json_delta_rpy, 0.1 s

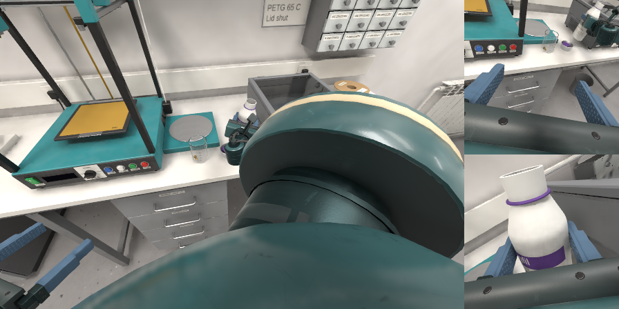R 339 -572 1024, 36 -93 -9, -92 -34 -17, 64. L 386 10 1088, 29 -90 -34, -95 -31 0, 100. Camera 73 -67 1414, 38 -58 -72, -84 -55 0

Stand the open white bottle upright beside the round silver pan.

{"right": {"position": {"x": 0.0, "y": -0.9, "z": -12.9}, "rotation": {"roll": -0.5, "pitch": 1.4, "yaw": -1.1}, "grip": 0.49}}
